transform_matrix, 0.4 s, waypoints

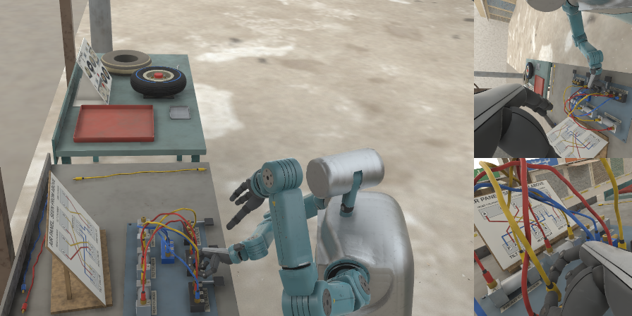R 528 -5 927, 53 67 -52, 78 -62 0, 1, tips 16 36 105, 23 57 107, 7 45 63. L 388 277 1392, 58 5 -81, 0 100 6, 96, tips 15 12 123, 21 -106 124, 4 -106 125. Base. Camera 292 1360 2153, 8 -87 -49, -99 -13 7
right matrix: 0.325 0.783 0.530 0.528 0.406 -0.622 0.670 -0.005 0.854 -0.002 -0.520 0.927; gripper: 0.001; thumb: 0.016 0.036 0.105; index: 0.023 0.057 0.107; middle: 0.007 0.045 0.063
left matrix: -0.812 0.002 0.583 0.388 0.038 0.998 0.050 0.277 -0.582 0.063 -0.811 1.392; gripper: 0.096; thumb: 0.015 0.012 0.123; index: 0.021 -0.106 0.124; middle: 0.004 -0.106 0.125
base: 0.000 0.000 0.000

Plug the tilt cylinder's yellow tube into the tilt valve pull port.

right matrix: 0.326 0.783 0.530 0.528 0.406 -0.622 0.669 -0.005 0.854 -0.003 -0.521 0.923; gripper: 0.000; thumb: 0.019 0.042 0.102; index: 0.021 0.050 0.103; middle: 0.007 0.046 0.062
left matrix: -0.812 0.002 0.583 0.388 0.038 0.998 0.050 0.276 -0.582 0.063 -0.811 1.392
